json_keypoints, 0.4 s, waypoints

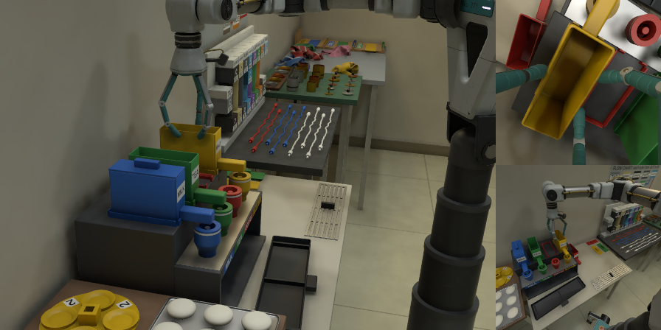R 630 -195 308, -3 1 -100, 44 90 -1, 60, tips 0 -47 199, 27 16 198, -26 17 198. Base. Camera 765 1079 742, -20 -91 -37, -98 20 3
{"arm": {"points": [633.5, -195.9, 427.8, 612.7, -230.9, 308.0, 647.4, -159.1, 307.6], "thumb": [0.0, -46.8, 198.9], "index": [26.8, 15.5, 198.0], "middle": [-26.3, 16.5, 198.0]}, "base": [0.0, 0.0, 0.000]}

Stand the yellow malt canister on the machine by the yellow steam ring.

{"arm": {"points": [633.3, -195.3, 423.4, 616.2, -224.3, 303.7, 645.1, -165.3, 303.2], "thumb": [0.0, -46.1, 198.8], "index": [26.9, 16.2, 198.0], "middle": [-26.1, 16.3, 198.7]}, "base": [0.0, 0.4, 0.000]}
